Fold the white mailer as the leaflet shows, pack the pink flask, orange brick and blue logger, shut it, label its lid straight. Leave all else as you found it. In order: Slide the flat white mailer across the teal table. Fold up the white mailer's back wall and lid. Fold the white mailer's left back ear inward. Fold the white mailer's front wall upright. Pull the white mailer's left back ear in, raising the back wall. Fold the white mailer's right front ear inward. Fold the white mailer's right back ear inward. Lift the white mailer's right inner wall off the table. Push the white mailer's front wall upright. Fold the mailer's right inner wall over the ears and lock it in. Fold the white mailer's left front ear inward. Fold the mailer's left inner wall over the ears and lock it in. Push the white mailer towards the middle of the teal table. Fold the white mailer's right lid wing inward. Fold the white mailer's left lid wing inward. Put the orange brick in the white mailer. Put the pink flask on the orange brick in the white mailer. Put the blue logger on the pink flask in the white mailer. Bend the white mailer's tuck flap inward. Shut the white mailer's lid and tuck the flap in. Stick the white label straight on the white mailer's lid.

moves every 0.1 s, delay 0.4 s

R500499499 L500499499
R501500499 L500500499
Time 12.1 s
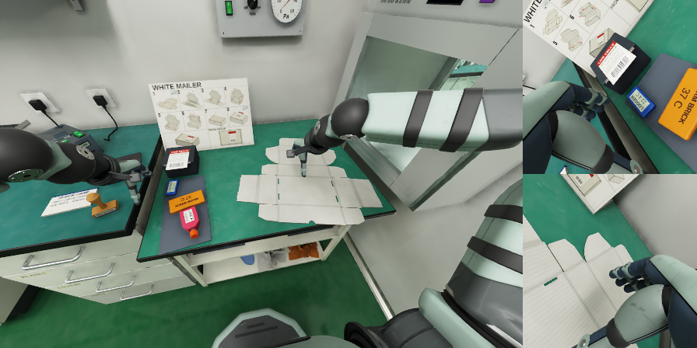C546 R530594352500600499483501599081t513490603i518589604m503590605r489590602e580519282 L417592327500600500517500401081t513510603i518411604m503411605r489410602e390531244

hold
Re500497504 L501500499e499497503
R500500499e499494505 Le499494504
Re499493506 Le499493504
Re499493506 Le498493504
Re499492507 Le498492505
Re499491508 Le497490505
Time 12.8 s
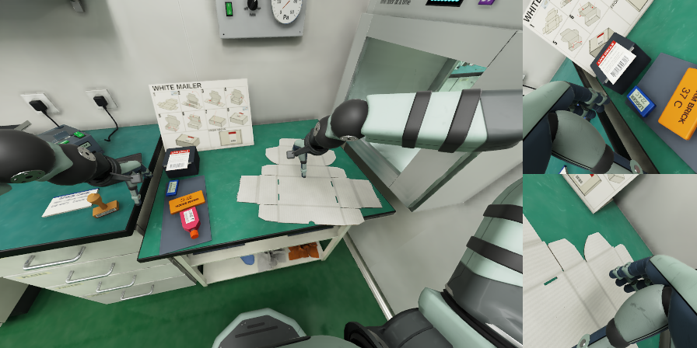C546 R530595352500600499483501599081t513490603i518589604m503590605r489590602e580520282 L417594327500600500517500401081t513510603i518411604m503411605r489410602e390532244

Re499490509 Le497489506
Re499488510 Le497488507
Re498488511 Le497488507
Re498488511 L500501499e498488507
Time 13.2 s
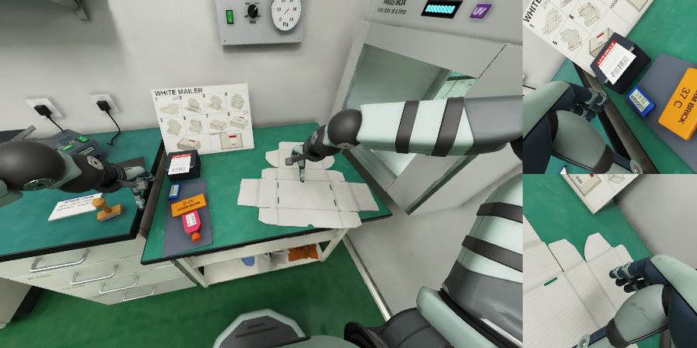C546 R530600352500600499483501599081t513490603i518589604m503590605r489590602e580522285 L417599327500600499517499401081t513510603i518411604m503411605r489410602e389534245

Re497489511 Le498488508
R500500500e497489511 Le498488508
Re497489511 Le498488508
Re497490511 Le499488508
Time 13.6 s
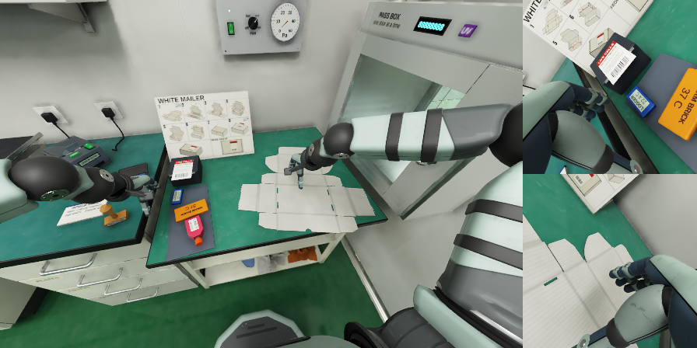C546 R530608352500600499483501599081t513490603i518589604m503590605r489590602e579524288 L417606327500600499517499401081t513510603i518411604m503411605r489410602e388536247

Re497490510 Le499488508
Re497491510 L501499499e499489508
Re497491510 Le499489508
Re497491510 Le499489508
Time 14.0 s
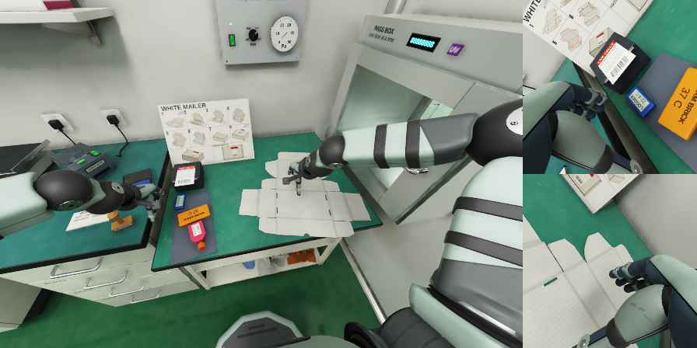C546 R530618352500600499483501599081t513490603i518589604m503590605r489590602e579529292 L417617327500600499517499401081t513510603i518411604m503411605r489410602e387541250

Re497492510 Le499489508
Re497492510 L500499499e499490508
R501499499e497494508 Le500491507
Re497495506 Le500493506
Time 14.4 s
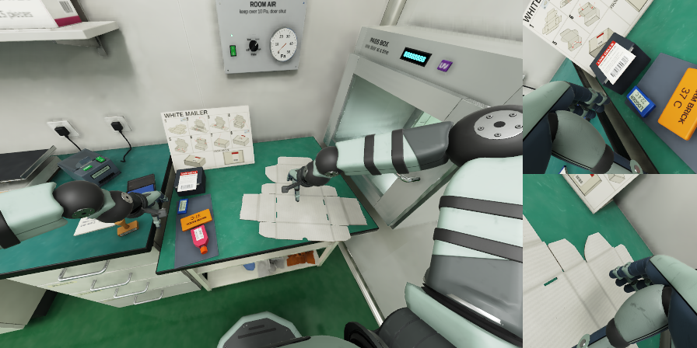C546 R530627352500600499483501599081t513490603i518589604m503590605r489590602e578533296 L417625327500600499517499401081t513510603i518411604m503411605r489410602e386544253

Re498497505 L501499499e500495505
Le500496504
hold
hold
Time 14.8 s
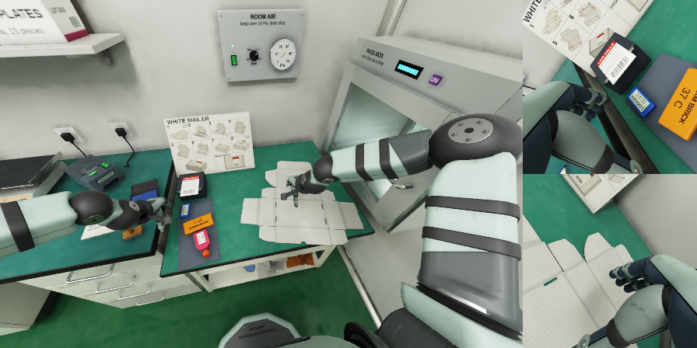C546 R530635352500600499483501599081t513490603i518589604m503590605r489590602e577538300 L417633327500600499517499401081t513510603i518411604m503411605r489410602e386547255

hold
L500498499
hold
hold
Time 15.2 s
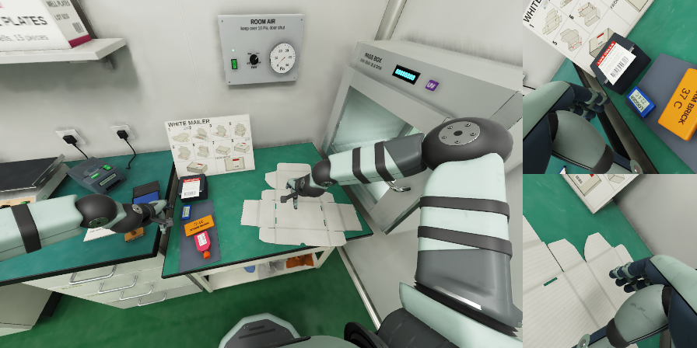C546 R530637352500600499483501599081t513490603i518589604m503590605r489590602e576539301 L417636327500600500517500401081t513510603i518411604m503411605r489410602e385549256

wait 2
R501502501499501500500e493499503
R501508503496502499500e483497506
R502513506493503498500e472496508
R503514510492504497500e464496508
R504512514492505496500e457497507
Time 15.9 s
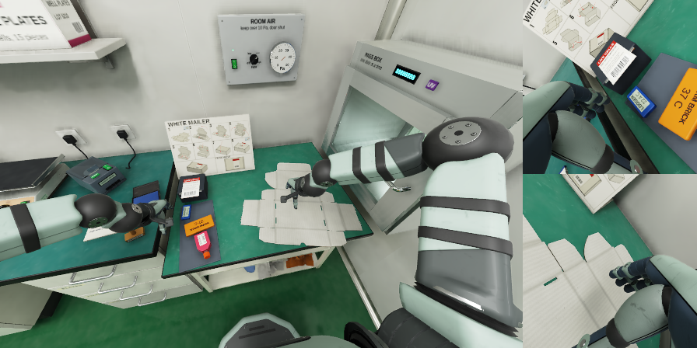C546 R530637352500600499483501599081t513490603i518589604m503590605r489590602e576539301 L417636327500600500517500401081t513510603i518411604m503411605r489410602e385549256

R504507516493504495500e454498505
R502502518495503494500e454500503
R500497517496502495500e459502501
R499495513498501496500e468503499
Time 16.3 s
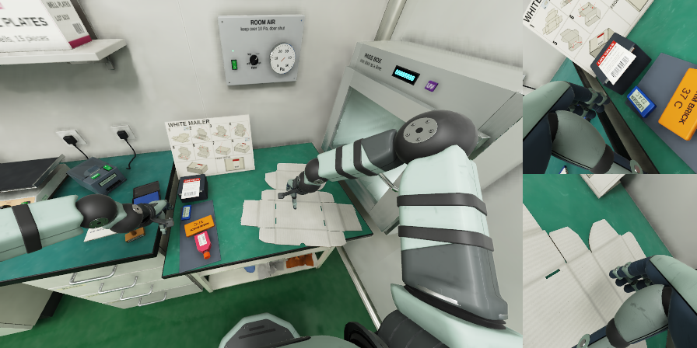C546 R531644355504599488489512599081t513490603i518589604m503590605r489590602e566538304 L417636327500600499517500401081t513510603i518411604m503411605r489410602e385549257

R499494509499501497500e478503499
R500496504e489502500
R501498501500500499500
hold
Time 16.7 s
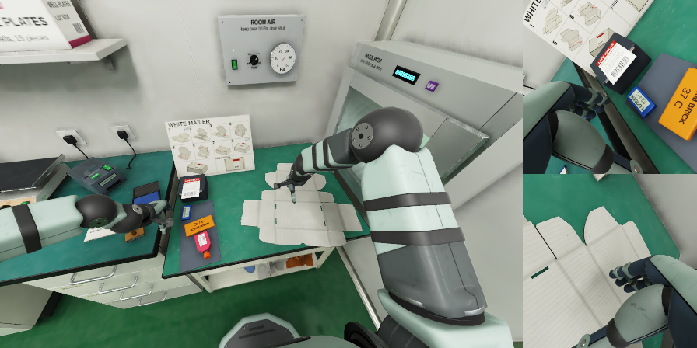C546 R532644363511597480494520598081t513490603i518589604m503590605r489590602e547537305 L417636327500600500517500401081t513510603i518411604m503411605r489410602e386549256

hold
hold
hold
hold
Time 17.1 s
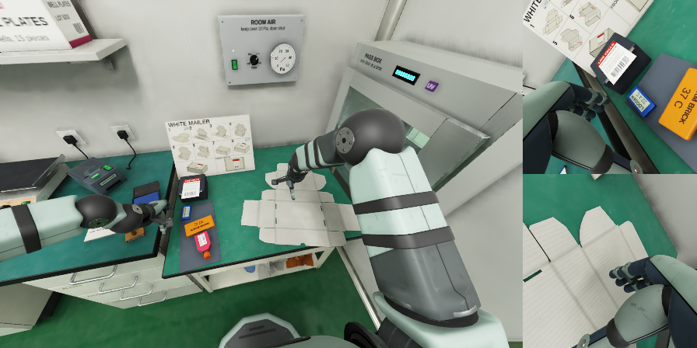C546 R532643365513597480495521598081t513490603i518589604m503590605r489590602e541537304 L417636327500600500517500401081t513510603i518411604m503411605r489410602e385549256

R501499498
hold
R501499498
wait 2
L505501503498502500500
L509503509496504500500
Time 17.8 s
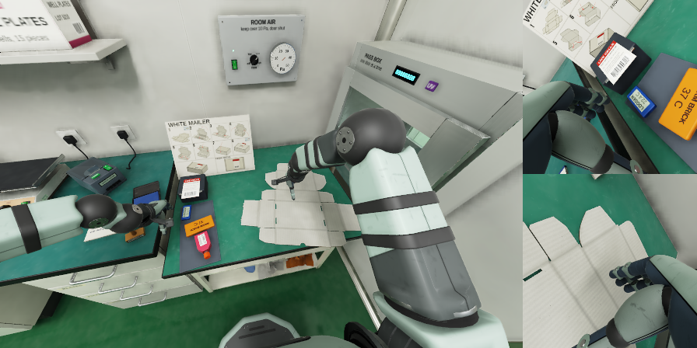C546 R532643365513597480495521598081t513490603i518589604m503590605r489590602e541537304 L417636327500600500517500401081t513510603i518411604m503411605r489410602e385549256

L516507517493507501500
L522510524490510501500
L527512529488512501500
L528513530488512501500
L528513530488513501500
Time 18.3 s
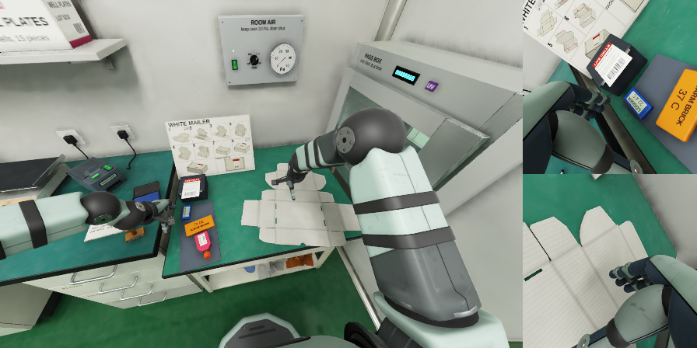C546 R532643365513597480495521598081t513490603i518589604m503590605r489590602e541537304 L418637329500600497514497401081t513510603i518411604m503411605r489410602e388548260

L528513529487513501500
L528513529487513501500
R501499499 L527513529488512501500
L524512526489511501500
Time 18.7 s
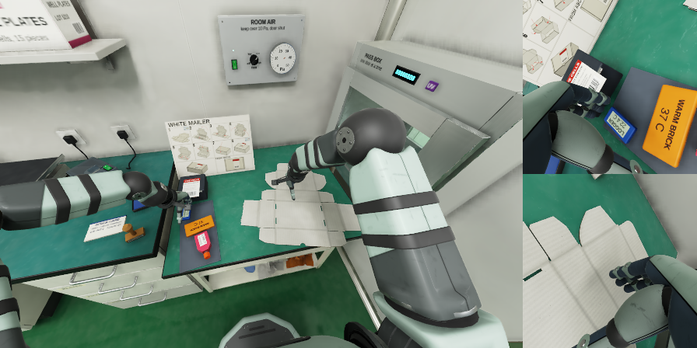C546 R532643364513597480495521598081t513490603i518589604m503590605r489590602e541537304 L428643340497598480498480402081t513510603i518411604m503411605r489410602e401549276

L520510522491509501500
L517507518493508501500e552538513
L511502510496505500500e533525506
Le512511502
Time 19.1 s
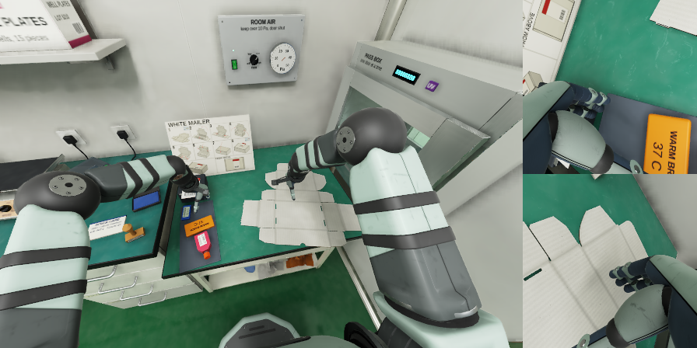C546 R532643364513597480495521598081t513490603i518589604m503590605r489590602e541537304 L440649352490592462480461410081t513510603i518411604m503411605r489410602e422557291

L498498498501500500500
L498499498
Lt501500500i500499500
Lt517490502i501494498m500497500r500499500
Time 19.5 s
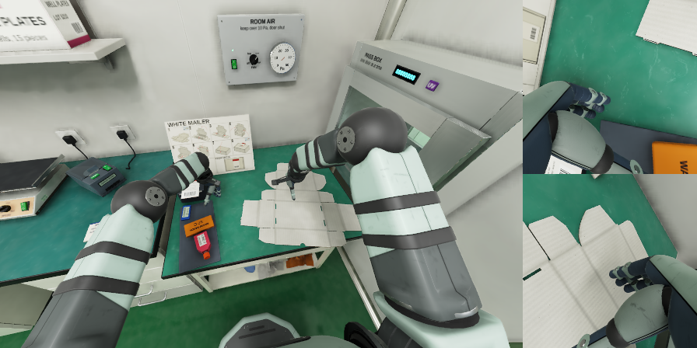C546 R532643364513597480495521598081t513490603i518589604m503590605r489590602e541537303 L447652360484587453471451418081t513510603i518411604m503411605r489410602e441570296

Lt542465496i502486493m500488497r499493498
Lt550440481i504474483m500473491r498487494
Lt530424465i504476482m500468484r497477487
Lt497431462m500474484r497477484
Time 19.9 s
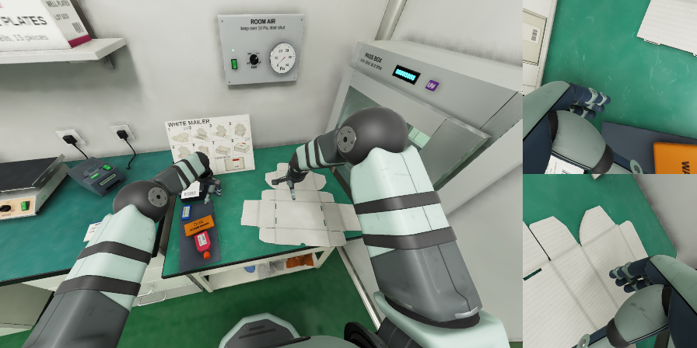C546 R532642364513597480495521598081t513490603i518589604m503590605r489590602e541536304 L447652360484587454470451418081t513510603i518411604m503411605r489410602e442570297

Li501493493m500488491
Lt482480489m500494494r499491491
Lt489493498i500497496
Li500498497
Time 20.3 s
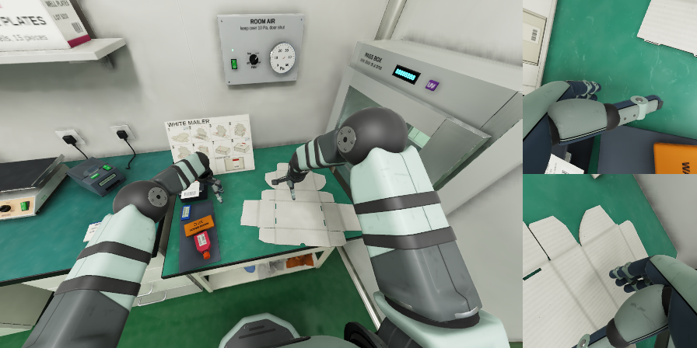C546 R532642364513597480495521598081t513490603i518589604m503590605r489590602e541537303 L446652360484587454471451418058t567457588i521388590m503385598r488397597e442570296

Rt500497499i500504498m500502499 Li500498497
Rt500490495i500512494m500508496r500505498 Lt499499499
Rt498484491i500517489m500514492r500511494
Rt500483488i500518488m500514490r500518488 Lt501500499
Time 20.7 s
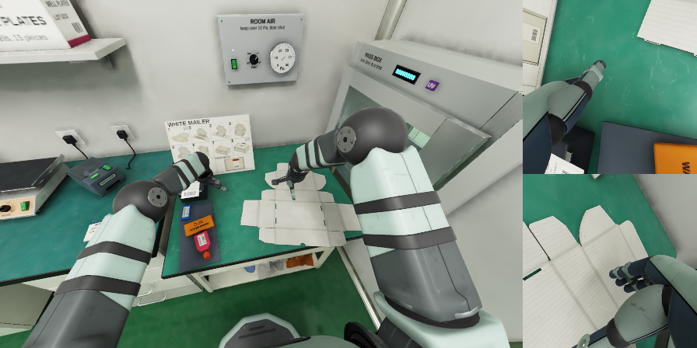C546 R532642364513597480495521598081t513490603i518589604m503590605r489590602e541537303 L446652360484587454471451418025t549414563i522381584m503372587r486379583e442570296

Rt500488490i500513490m500513490r500513490
Ri500508493m500509492 Lt500500501
Ri500506494r500506495
Ri500505494 Lt499500500
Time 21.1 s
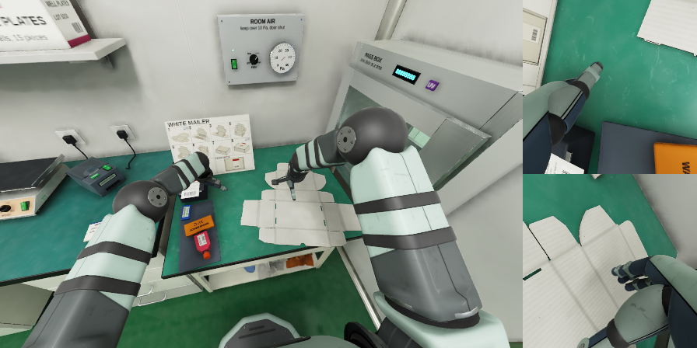C546 R532642364513597480495521598081t512481599i518596601m503597602r489594600e541536303 L446652360484587454471451418024t547413562i522382584m503371586r486379582e442570296

Ri500505494 Lt501500500
Rr500501499 Lt500500499
Ri500500499
Lt499500500 B499500498
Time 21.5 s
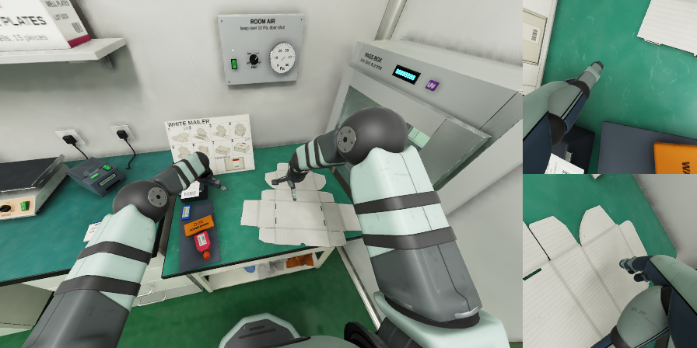C546 R532642364513597480495521598081t512469590i517607594m503610591r489608590e541536303 L446652360484587454471451418024t547413563i522381584m503371586r486379582e442570296

B496500488
B491500471
B485500454
B481500443
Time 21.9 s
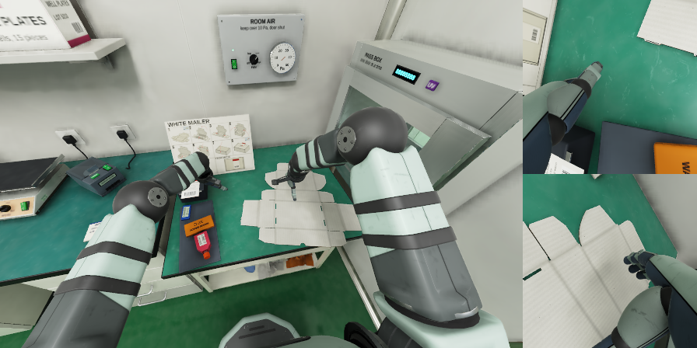C546 R532642364513597480495521598081t512469589i517612589m503611590r489611588e541536303 L446652360484587454471451418024t547413562i522381584m503371586r486379582e442570296

B479500439
B481500444
B485500457
B492500475
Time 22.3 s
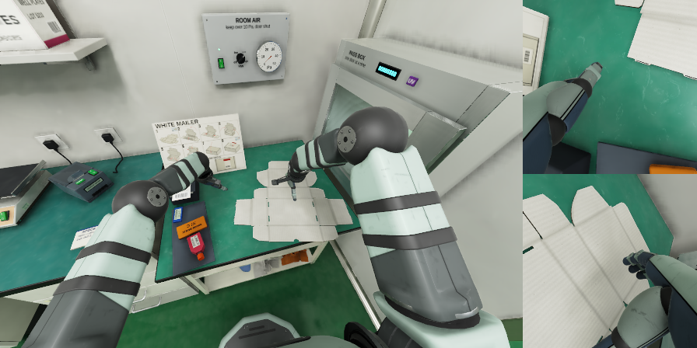C546 R532643364514597480495521598081t512469589i517611590m503611590r489611588e542536302 L447652360484587454470451418024t546413562i522381584m503371586r486379582e442569295

hold
hold
hold
hold
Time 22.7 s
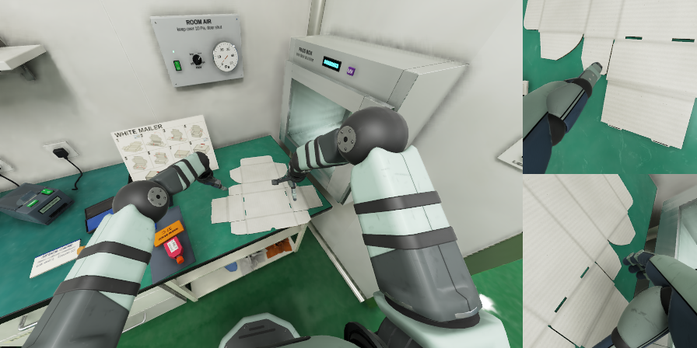C546 R531642365513597480495521598081t512469589i517611590m503611590r489611588e540537304 L446651361484587454471451418024t546413562i522381584m503371586r486379582e440570297

hold
Li501498497
hold
hold
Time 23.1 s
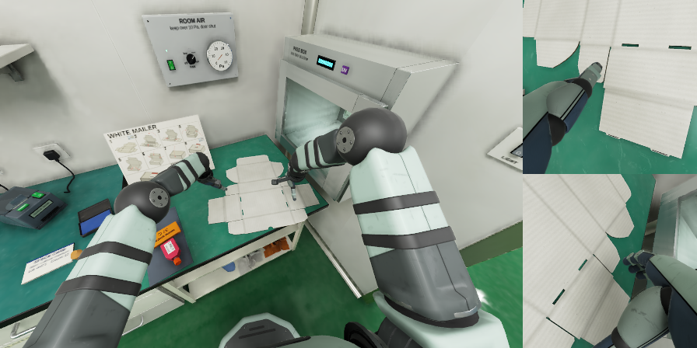C546 R532643364513597480495521598081t512469589i517611590m503611590r489611588e541537303 L447652360484587454471451418024t546413562i522381583m503371586r486379582e442570296

R502502503
R506505506
R512511511
R516515517
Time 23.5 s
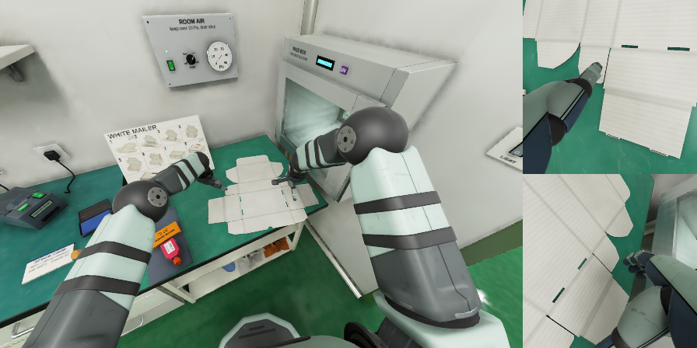C546 R532642364513597480495521598081t512469589i517611590m503611590r489611588e541536304 L446651360484587454471451418024t546413562i522381583m503371586r486379582e441570297

R520519522
R522521525
R523523525
R521521523
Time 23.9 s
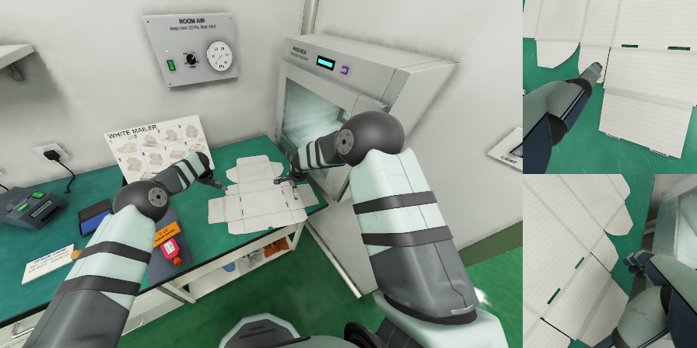C546 R534645367513597480495521598081t512469589i517611590m503611590r489611588e542540306 L447652360484587454471451418024t546413562i523381584m503371586r486379582e442570297

R513512514
hold
L499499496
hold
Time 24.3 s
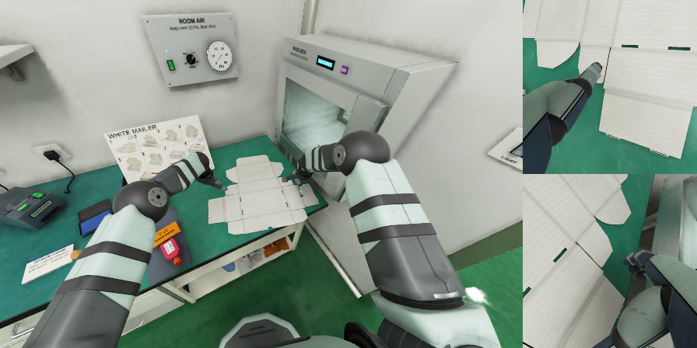C546 R543654378513597479495522598081t512469589i517611590m503611590r489611588e546552311 L446652360484587454471451418024t546413562i523381584m503371586r486379582e441570296

hold
R500500499
R500500499
L500499497
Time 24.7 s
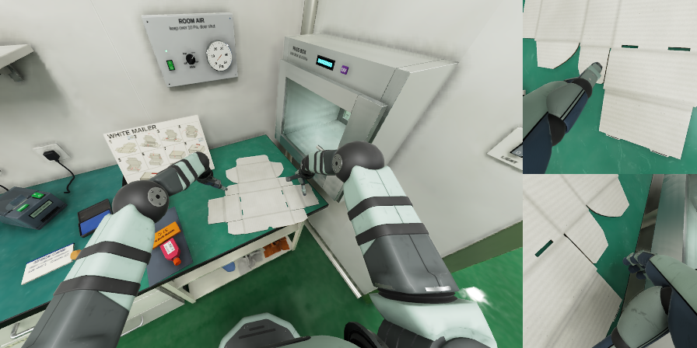C546 R547658382513597480495521598081t512469589i517611590m503611590r489611588e548558313 L446652360484587454471451418024t546413562i523381583m503371586r486379582e441569296

L500498496
L499498496
hold
hold
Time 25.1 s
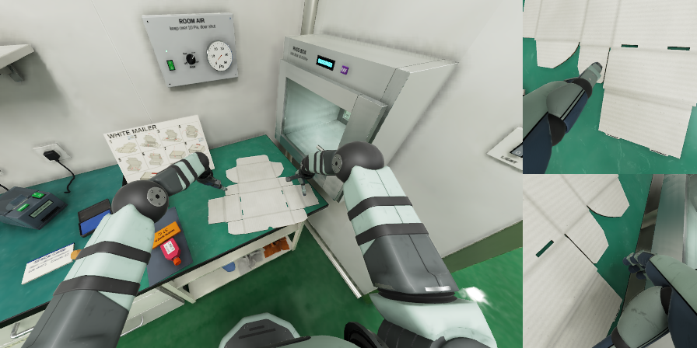C546 R547658382513597480495521598081t512469589i517611590m503611590r489611588e548558313 L446652360484587454471451418024t546413562i523381583m503371586r486379582e441569296

Li500498497
R500502499 L499502498
R500508501 L499508500500499500500
R500515502500499501500 L499515502
